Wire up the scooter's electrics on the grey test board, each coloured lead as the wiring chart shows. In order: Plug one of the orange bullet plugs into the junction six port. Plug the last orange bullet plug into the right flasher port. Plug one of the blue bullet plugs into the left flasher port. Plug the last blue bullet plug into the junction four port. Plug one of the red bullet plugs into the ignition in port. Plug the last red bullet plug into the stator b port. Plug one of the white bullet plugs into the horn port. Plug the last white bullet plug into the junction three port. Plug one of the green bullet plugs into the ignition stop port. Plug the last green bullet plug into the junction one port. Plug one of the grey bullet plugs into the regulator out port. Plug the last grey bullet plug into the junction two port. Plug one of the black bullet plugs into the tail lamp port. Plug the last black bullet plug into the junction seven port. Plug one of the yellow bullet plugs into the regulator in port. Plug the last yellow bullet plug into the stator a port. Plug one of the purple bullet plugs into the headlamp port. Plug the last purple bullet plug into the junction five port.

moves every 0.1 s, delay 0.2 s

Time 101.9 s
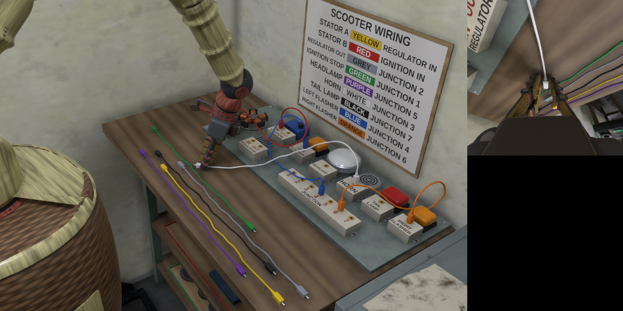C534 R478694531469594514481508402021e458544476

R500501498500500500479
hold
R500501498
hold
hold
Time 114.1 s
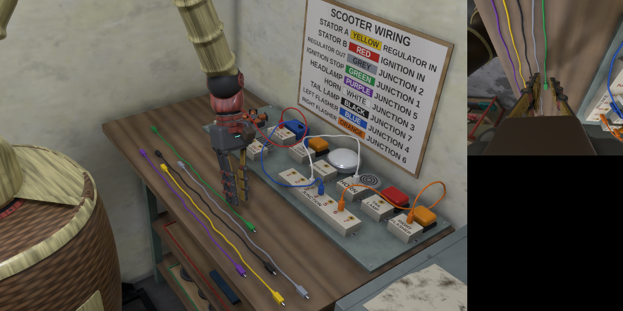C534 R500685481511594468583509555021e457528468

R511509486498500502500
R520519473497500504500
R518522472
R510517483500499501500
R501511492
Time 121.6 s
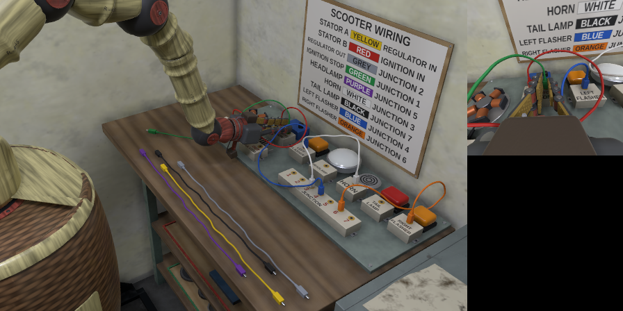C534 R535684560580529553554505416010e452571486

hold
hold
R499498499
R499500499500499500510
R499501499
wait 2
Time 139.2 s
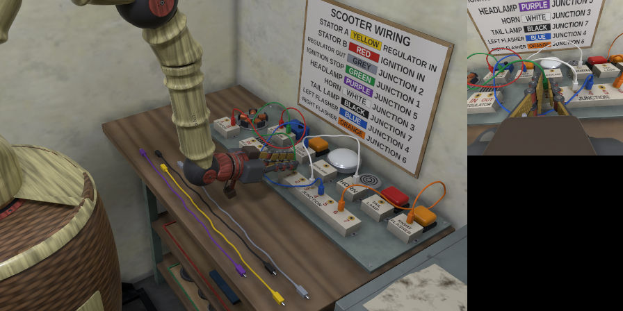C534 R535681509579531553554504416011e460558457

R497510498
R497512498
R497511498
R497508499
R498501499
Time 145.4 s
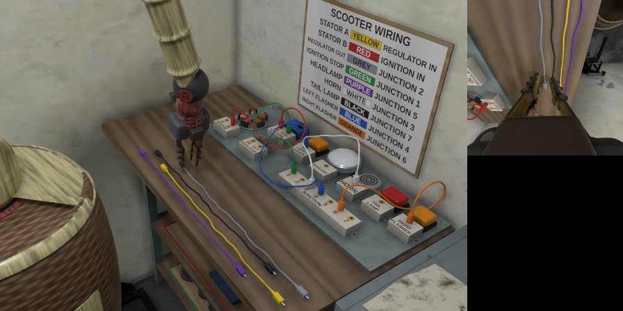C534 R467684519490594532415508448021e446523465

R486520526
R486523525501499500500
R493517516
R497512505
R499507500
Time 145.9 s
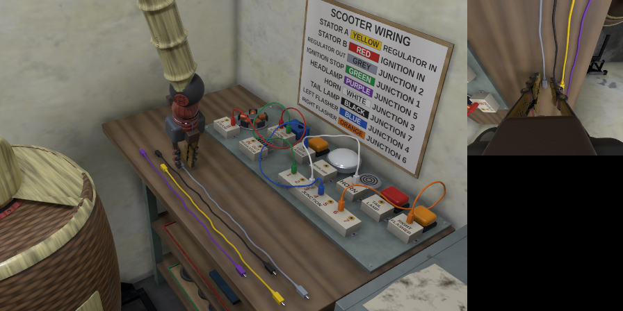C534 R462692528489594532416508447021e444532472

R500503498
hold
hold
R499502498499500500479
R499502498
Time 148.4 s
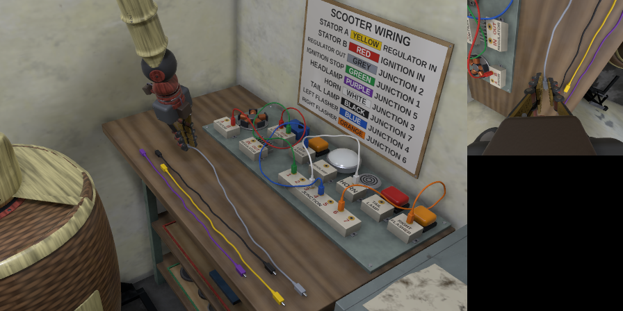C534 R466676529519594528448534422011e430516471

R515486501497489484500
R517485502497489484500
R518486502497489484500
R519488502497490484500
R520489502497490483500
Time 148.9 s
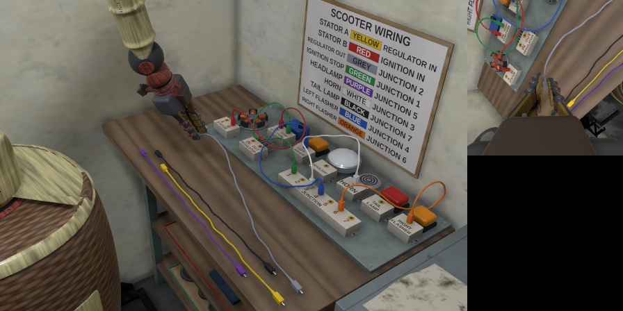C534 R474669531539587529475541412011e427513473

R522490503497490483500
R523492504496490483500
R523493504496490483500
R523495504496491483500
R524497503496491483500
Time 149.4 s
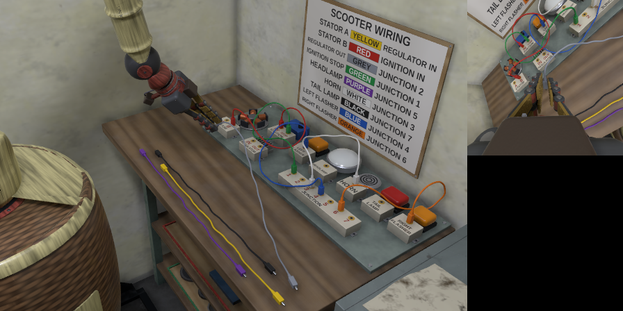C534 R485664533557575533503538407011e428516475

R525499503496491483500
R525500504497491483500
R525502505497491483500
R524505505496491483500
R523508504496491483500
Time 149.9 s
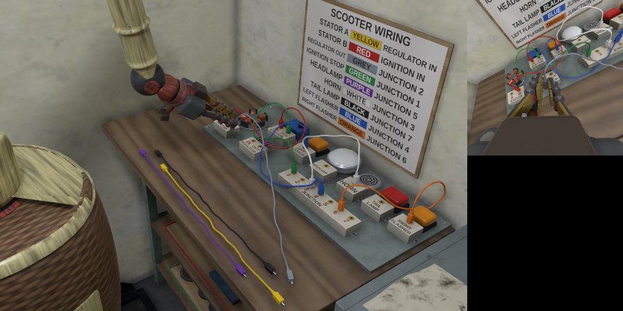C534 R498664536572558539529526408011e433527479

R522510504497491483500
R520512504498490483500
R517513505498491484500
R514514503499493487500
R510512503500495492500
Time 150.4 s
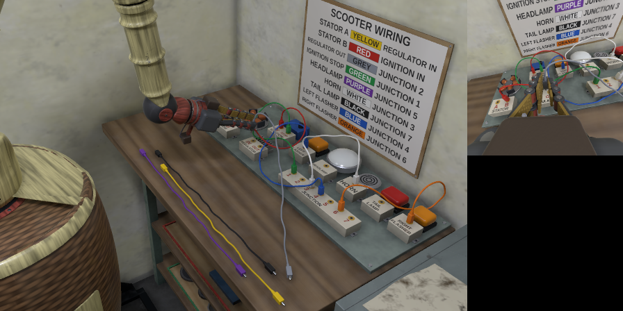C534 R510669539579538548549509413011e441544482

R505507501
R502501499
R500498498500500500500
hold
hold
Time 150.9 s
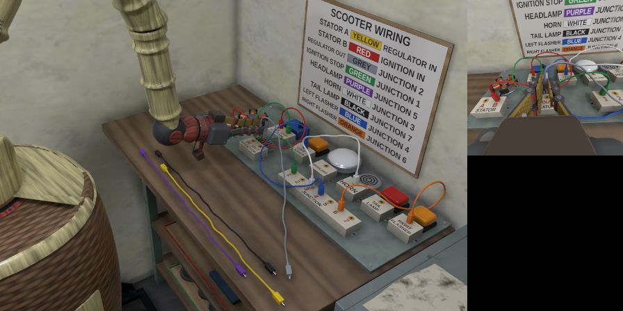C534 R513674541580530552554503416011e444552482

hold
hold
hold
hold
hold
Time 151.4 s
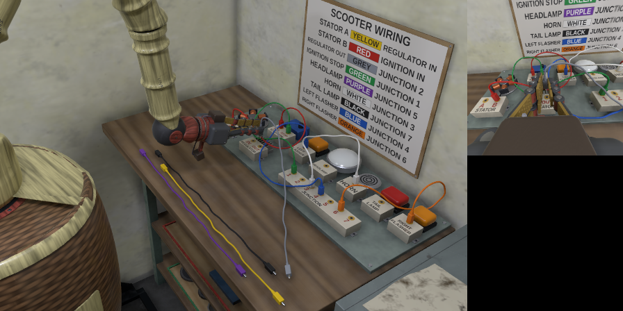C534 R513674541580530552554503416011e444552482

hold
hold
hold
hold
hold
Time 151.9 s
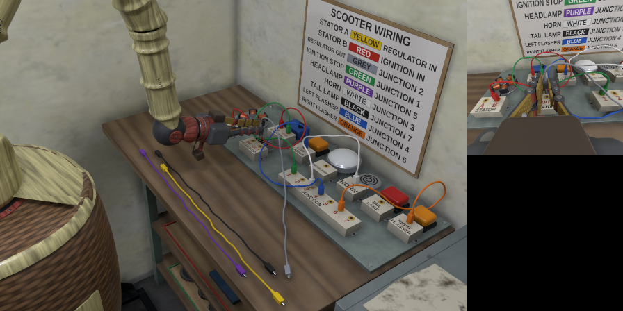C534 R513674541580530552554503416011e444552482

hold
hold
hold
hold
R498500497
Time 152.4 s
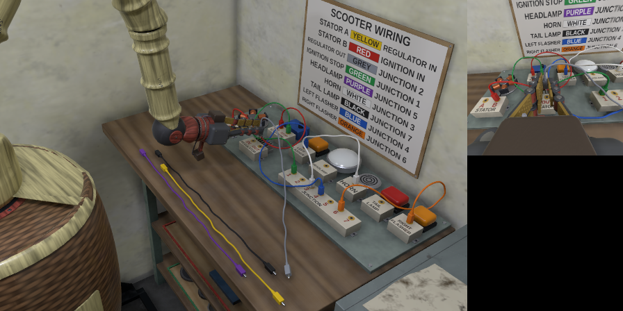C534 R513674541580530552554503416011e444552482

R497502496
R497507496
R498510497
R500512498
R502509500501500500500
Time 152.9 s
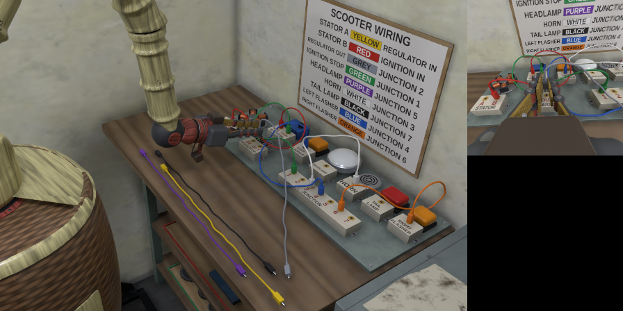C534 R512676540580531552554503416011e444554483

R503506500
R503502501
R502501500
R500503499
R499506498
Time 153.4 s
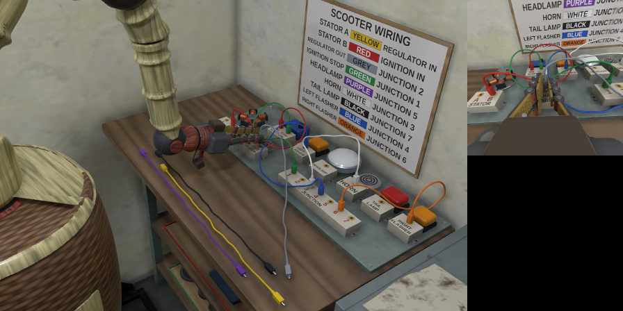C534 R513680541580530552554503416011e445558484

R499508498
R499511497
R498512497
R498512497
R499507498
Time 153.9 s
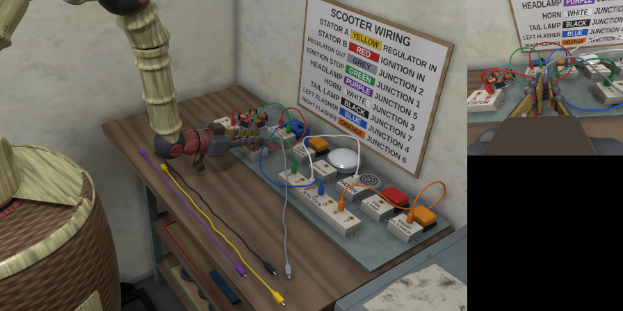C534 R513683541580528553554504416011e445563484

R500501498
R501497498
R501496498
R500496498
hold
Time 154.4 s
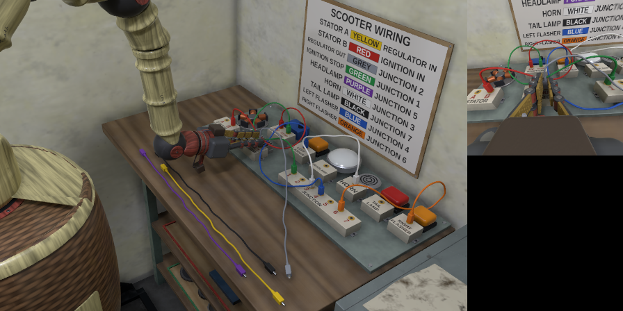C534 R513683541580530553554503416010e445561484

hold
R500498498
R500500498500500500510
hold
R500501499
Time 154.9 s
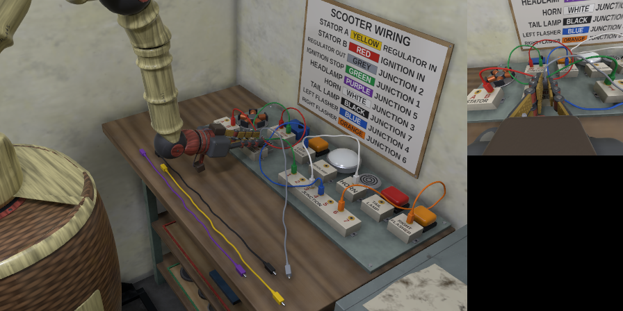C534 R513683541579530553554504416010e445561484

hold
hold
R500499499
R498498497
R487491489498499501500
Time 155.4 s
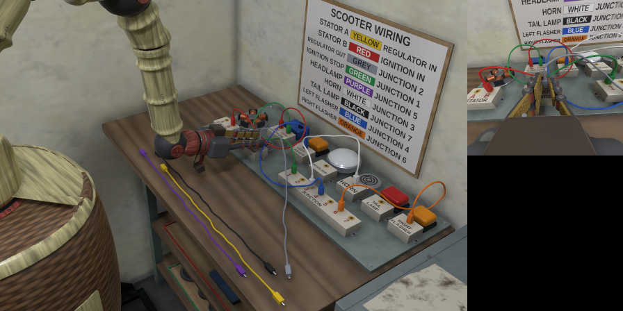C534 R513684541579530552554504416020e445561484

R476483480495498503500
R477479478493494507500
R485482481493489510500
R493485483493486512500
R495486482493486514500
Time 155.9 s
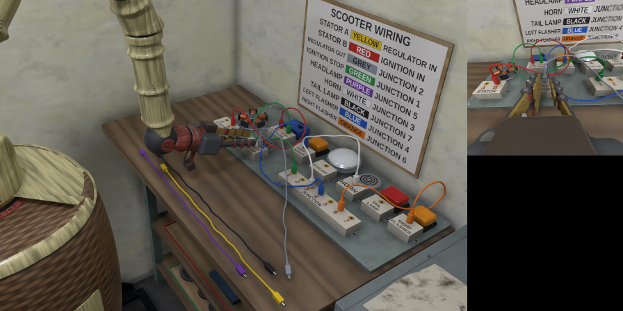C534 R505678534574540554559501419021e444546478

R495483481493486514500
R494482478493487514500
R496481474492487514500
R498482470489488513500
R501483467486489510500
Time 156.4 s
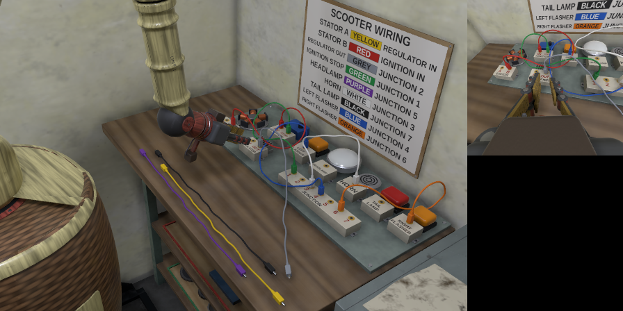C534 R502671525548561563575508435021e452525461

R503485466484491507500
R506488466482492504500
R507491466480493501500
R508494467480493498500
R509496468481493497500
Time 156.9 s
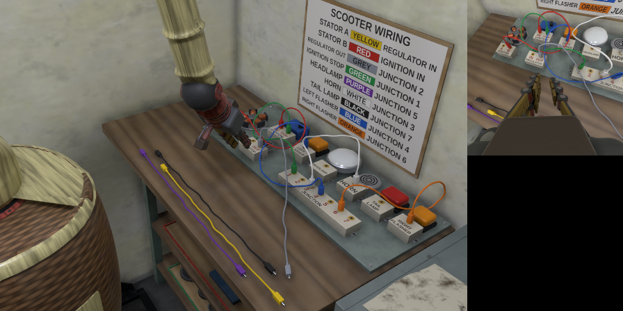C534 R503664508529582550584503447021e453509450

R509499469481493496500
R510500471481493495500
R509502472481492495500
R510503472481492495500
R511504473481492496500
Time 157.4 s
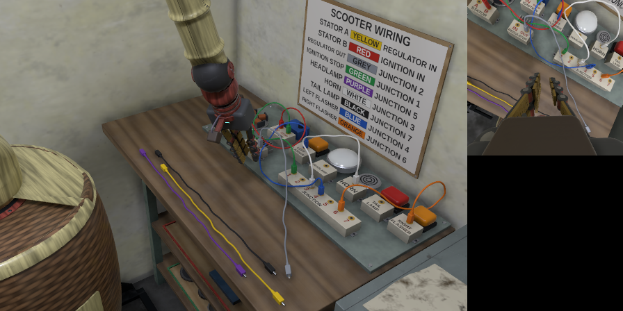C534 R508664493529592525590482460021e449508447

R511505473481491497500
R512507474481491499500
R512509473481491500500
R513509473481491502500
R513510472482491503500
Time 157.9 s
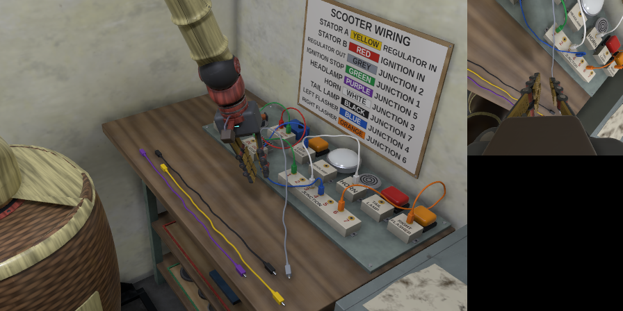C534 R513668479531595499594470483021e450513448

R514511471483492506500
R514513470484494509500
R516514470486496513500
R516516469489497516500
R515517470493500518500
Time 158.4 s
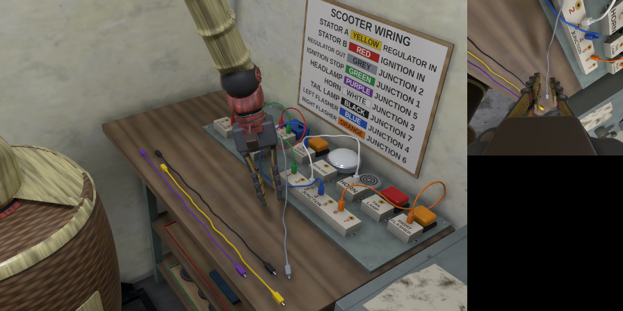C534 R521675465522594475598479505021e463521451

R513516472497502517500
R509513477500503513500
R505510483501503508500
R501505491500502503500
hold
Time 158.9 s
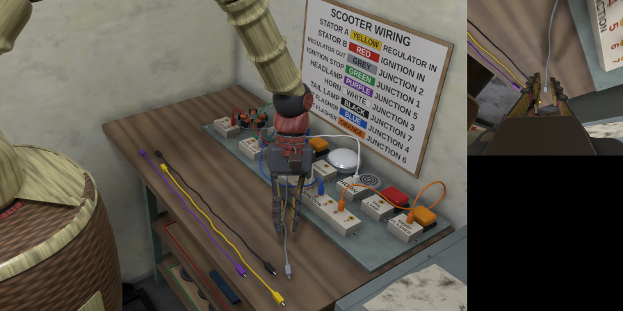C534 R528683452494594468600508504021e478533446

hold
R499499500500500500500
hold
R500501493500502500500
R499506483500503499500
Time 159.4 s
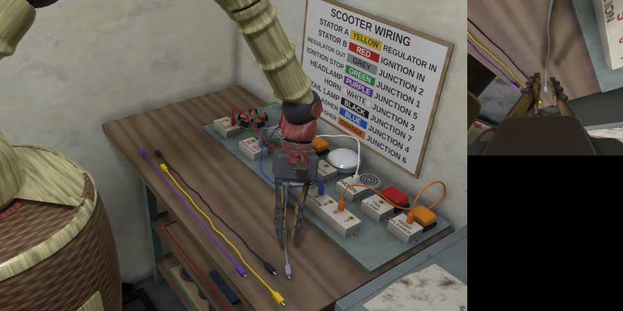C534 R528685450492594468599510503021e479534446

R499510475500505499500
R499511472500505500500
R499511476500504500500
R497514483
R497514491
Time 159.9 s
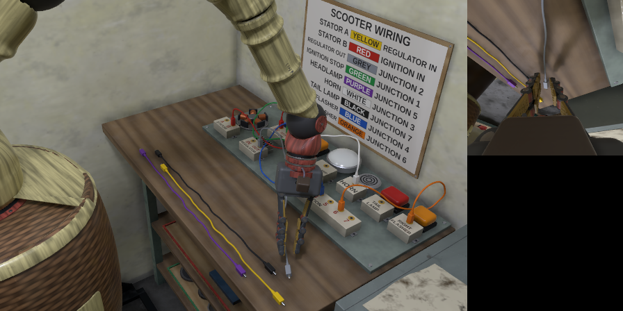C534 R529689440490594468599510496021e482537439

R497511496
R498505499
R498502500
R499502500500500499479
R499502500
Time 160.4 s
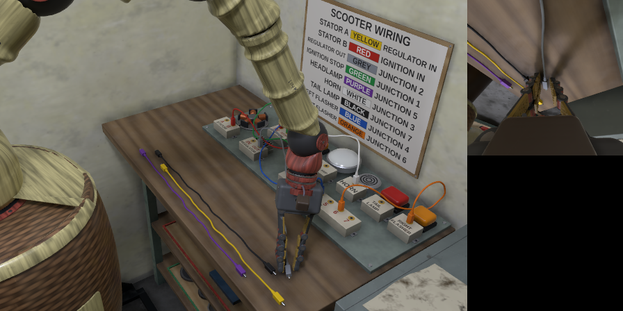C534 R528694437490594469599509496021e484540439

hold
R499503500
hold
hold
hold
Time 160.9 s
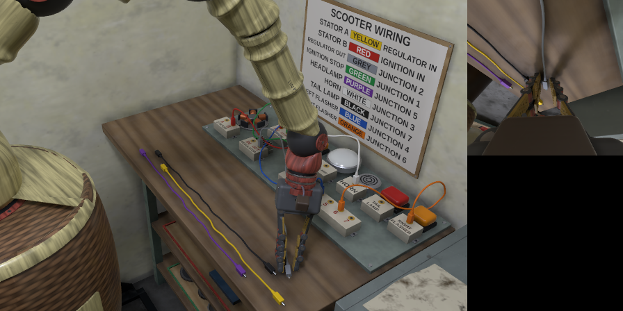C534 R528694437489594469599510496018e484541439

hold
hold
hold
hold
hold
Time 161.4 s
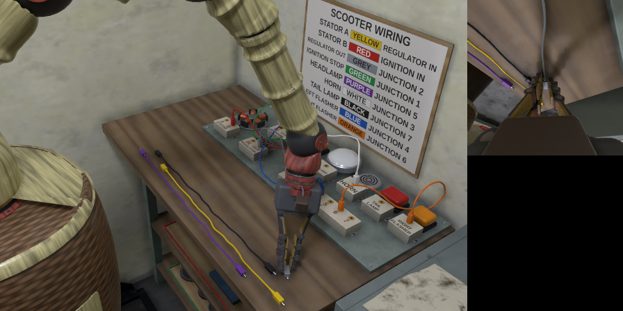C534 R527694437489594469599510496011e484541439

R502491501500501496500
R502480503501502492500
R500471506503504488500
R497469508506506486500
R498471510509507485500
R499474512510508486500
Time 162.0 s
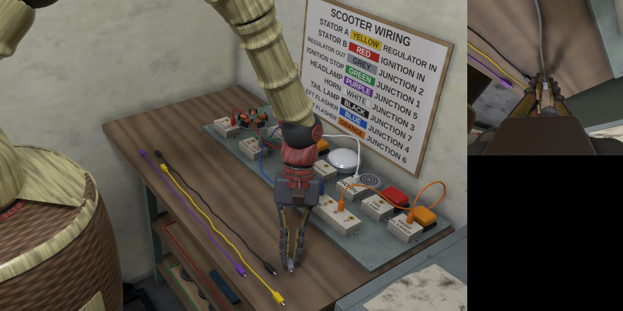C534 R529687438500596472600498492012e477529437

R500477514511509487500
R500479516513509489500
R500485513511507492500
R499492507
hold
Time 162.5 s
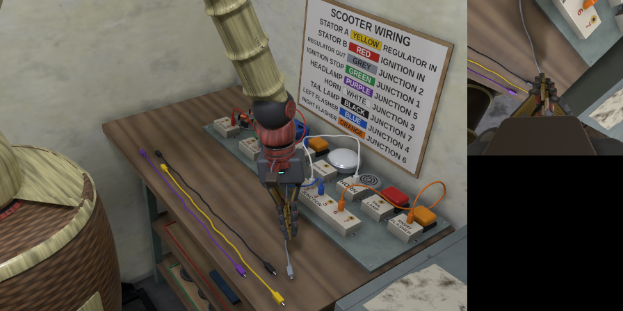C534 R529675445520597489594478474000e466517433

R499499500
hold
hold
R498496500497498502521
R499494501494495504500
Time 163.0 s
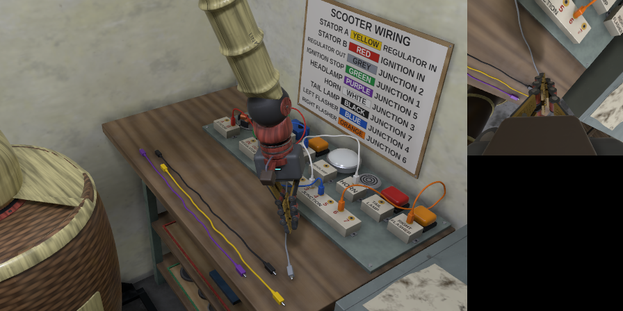C534 R529675446521597491593477472000e466516433

R500498503491492507500
R499504503490491509500
R499511503490491511500
R499514504490492512500
R499517503491492513500
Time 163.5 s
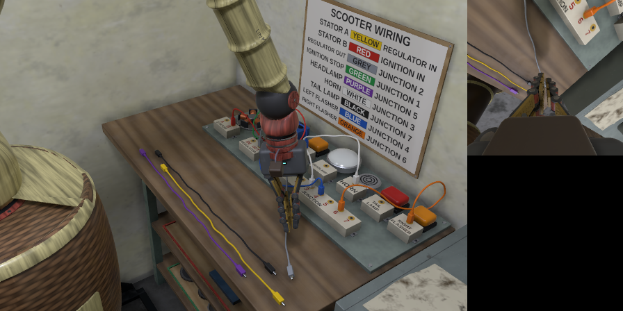C534 R529675447512597481598485486011e471520439

R499517503493493513500
R499513501495494511500
R499508501497496508500
R498502500499498504500
hold
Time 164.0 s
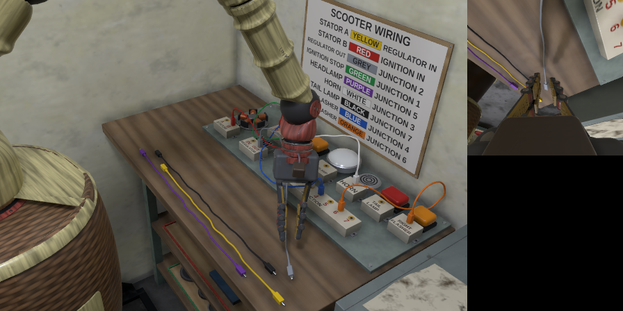C534 R529684449494595468600506499021e479533444

R498498500
hold
hold
hold
hold
